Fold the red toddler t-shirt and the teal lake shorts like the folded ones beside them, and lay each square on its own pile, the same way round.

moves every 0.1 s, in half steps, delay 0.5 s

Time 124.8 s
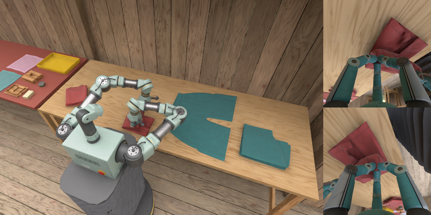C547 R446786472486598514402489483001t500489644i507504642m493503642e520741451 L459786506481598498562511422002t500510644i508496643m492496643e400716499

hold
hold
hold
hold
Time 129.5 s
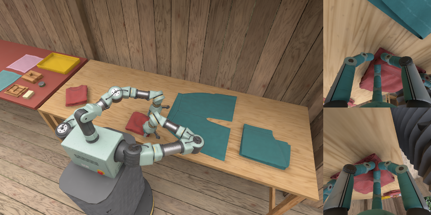C547 R466802463464591520407467481011t500484645i512506645m489506644e543761412 L479802500483598506561516423023t500520647i516490647m483491647e420729487

R498468498492502489500 L497468506497496492500
R498468500492504487500 L497466506497496490500
R498468500492504487500t500499500i501500500m499500500 L495470507497496492500t500501500i501499500m499500500
R498470500492504487500 L495470507497496492500
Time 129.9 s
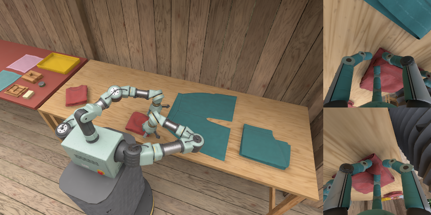C547 R466801462466592519406470482029t500478647i520512647m479512647e543759413 L480800500486599505562513423030t500522647i519489647m479487647e419728488

R496472501492506489500t500497500i503501500m498501500 L486472510497494492500t500502500m499499500
R491474507492508489500 L476472515499492494500t500501500
R488476512492510489500t500496500i504502500m497502500 L461472521499490496500t500501500i501499500m499499500
R483476518491512491500 L445474529499490496500
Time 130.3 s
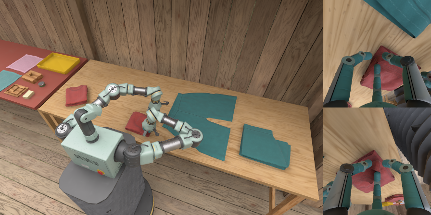C547 R467796462473595515404476485029t500478647i519511647m480512647e541754419 L480796501491600503564508424029t500522647i519489647m480489647e416726490

R481478521491512491500t500496500i503502500m496502500 L430474534499488496500t500501500i502499500
R478478525491512491500 L420476539499488496500
R478482525493510491500t500497500i503502500m497502500 L420478537499490496500i501500500
R481484521493508491500i502501500 L429482532498492498500
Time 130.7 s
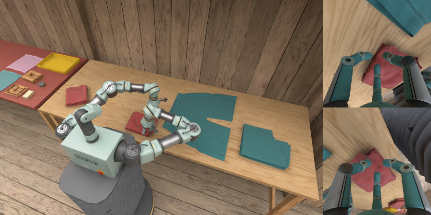C547 R467791462481598511402482489033t500475647i521512647m479512647e539748426 L479791503496600502568504426031t500524647i520488647m479488647e411723494

R488490514 L448486521498494498500
L472492510
hold
R498498498
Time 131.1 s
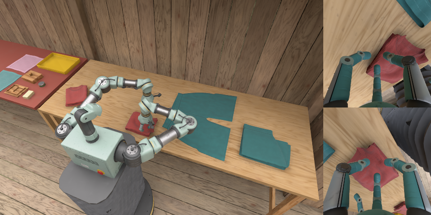C547 R464787466488599506401488497041t500471647i525514647m475514647e533744435 L467786509498600501573502431033t500525647i522487647m479488647e398719501

hold
hold
R475498506499498494500t500501500i499500500m501499500 L484498500498502498500t500504500i503498500m496498500
R452498513497496490500 L470498500495504493500
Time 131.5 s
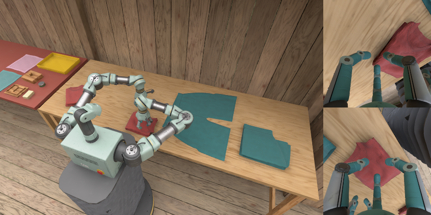C547 R462785470492600503400492501045t500470647i526515647m474515647e529741441 L457784514500600500575499434034t500525647i522487647m479488647e388717505

R426498522498494484500 L453500501494506489500
R416500524499492480500 L447504502490508486500
R414504524497490477500 L447506501490510486500
R422504521497490477500 L454508497490510486500
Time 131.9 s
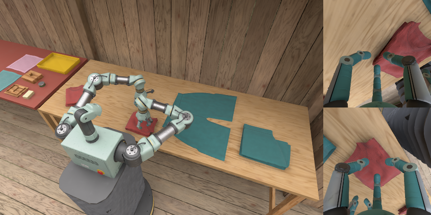C547 R462785469492600503400492501045t500470647i526515647m474515647e529741441 L457784514500600500575500434034t500525647i522487647m479488647e388717505

R433506517497490477500 L460512496490510486500
R441508514497490477500 L466514495490510484500
R452512511497492479500 L475516494490508484500
R458516510496492483500 L479518493492508487500
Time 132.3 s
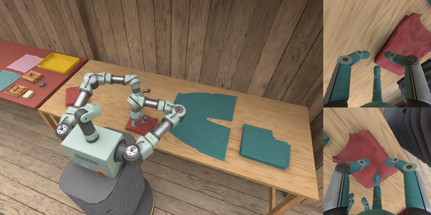C547 R451786473501600502400501498043t500471647i526515647m474515647e517737453 L451785514506600496573493432041t500529647i525486647m475486647e378718509

R467522507496494483500 L483522491494508487500
R473526506494494485500 L487526490494506489500
R479526503496494485500 L491526493495504489500
R488522500495496489500 L493524493497504492500
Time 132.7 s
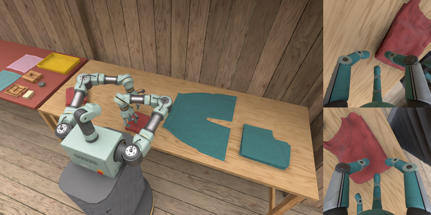C547 R439787476516599500402516491043t500471647i526515647m474515647e498731465 L444787514514598489567482428042t500529647i525486647m475486647e365723512

R494514497499498494500
hold
L503498496
hold
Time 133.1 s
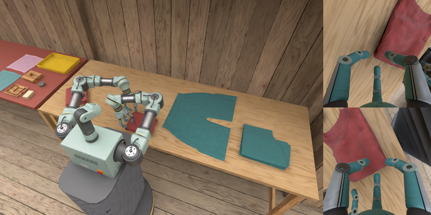C547 R432791478527596498405526486043t500471647i526515647m474515647e485730471 L440791513522596483562473426042t500529647i525486647m475486647e358729514

hold
hold
hold
R502498498
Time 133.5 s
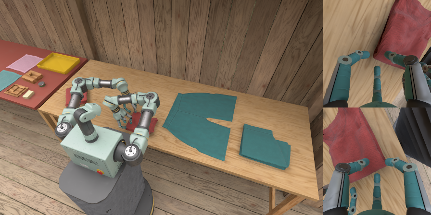C547 R430795479532595497406531484043t500471647i526515647m474515647e480731472 L439795512526595481559469425042t500529647i525486647m475486647e355732514

R505498497 L503498496
hold
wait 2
R498504498 L501502496498500500500
R498510498 L501510494
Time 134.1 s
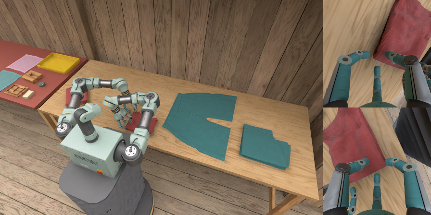C547 R430795479532595497406531484043t500471647i526515647m474515647e481731472 L439795512525595481559470426042t500529647i525486647m475486647e355732514

R498516498 L501516494
R498518498500498498500 L499520494498500502500
R496520497 L499520494
R497522495 L499520494498502500500
R499522496502500500500 L499520494498502500500
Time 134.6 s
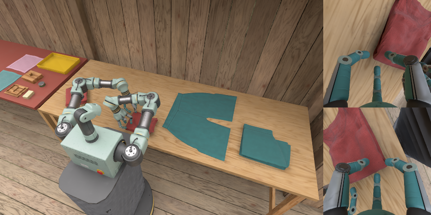C547 R431795478532595497406531484043t500471647i526515647m474515647e481731472 L440795512525595481559469426042t500529647i525486647m475486647e355733514

R498520498 L499520494
R498518498502500500500 L499518494498500502500
R498516498 L501516494
L501510494
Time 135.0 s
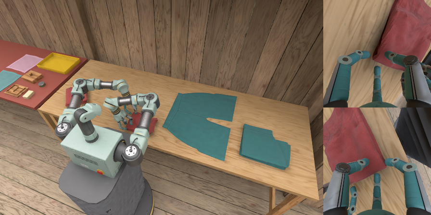C547 R430799479533594497407532483043t500471647i526515647m474515647e480733473 L440799511525595480559468426042t500529647i525486647m475486647e356735514

hold
hold
Rt500501500m501500500 Lt500498500i499501500m502501500
Rt500506498i494496498m507496498 Lt500495498i494503498m506503498
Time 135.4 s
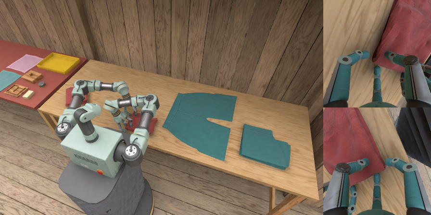C547 R430803478533595498407532484043t500471647i526515647m474515647e479736473 L439803511525594478559467426042t500529647i525486647m475486647e356738515

Rt500510496i488493495m512493495 L500498498t500499500i499501500m502501500
Rt500512496i485491494m515491494
R500500498t500510496i487493494m513493494 Li501499501
Rt500508498i491495497m509495496 Lt500495499i494503498m506504498
Rt500506499m506497498 Lt500490497i487507495m513507495
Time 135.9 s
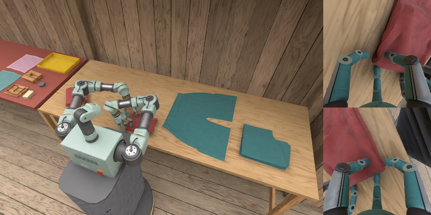C547 R429804478533594498407532484043t500471647i526515647m475514647e479737473 L439804510524594478559467426041t500528647i525486647m475486647e356739515

Rt500504500i497498500m504498499 Lt500497500i498501500m502501500
R501498496t500502501i499500501m502500501 L500500498t500496499i496503499m505502499
Rt500500501i501501502m500501502 Lt500492497i491505496m509505496
Ri502501502m499501502 Lt500489496i488507494m512507494
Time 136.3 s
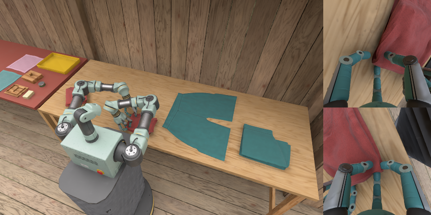C547 R429804478533595498407532484015t500482643i513507642m487507642e479737473 L439804510524594478559467426037t500527647i523487647m477487647e356739515

R502500498t500499501i502501502m498501502 Li490506496
Rt500497501i504502502m496502502 Lt500493497i493504497m508505496
Rt500496502i505503503m495503503
Rm495503502 Lt500495498i496502498m506504497
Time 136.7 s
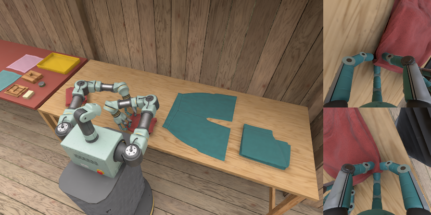C547 R429805479533594498407532484011t500484644i511506642m489506642e479737473 L439804510524594478559467426024t500522646i517490645m484490645e356739515

R501500496t500501500i498499500m502499500 L501500496t500490495i490506494m512507493
Rt500509497i489494495m511494495 Lt500488494i488507492m514508491
Rt500514494i482490490m518490490 Li488507493
R500498498t500513494m516491491 Lt500489495m513508492
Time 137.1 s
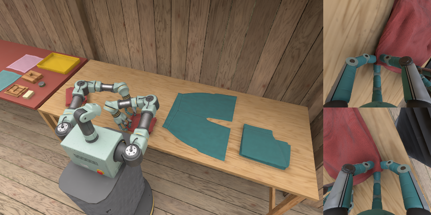C547 R430805478533594498407532484016t500483645i514508645m487508645e479738473 L439805510524594478559467426008t500515644i509495642m490494642e356739515

Rt500513494i486492491m516491490 Lt500482491i481510487m521512485
Rt500511494i487493492m515492491 L502498498t500481489i480511485m523513483
Rt500514493i484491490m518490489 Lt500479488i478512483m524514481
R501500496t500519489i478487484m524486482 Lt500479487i477513482m525515480
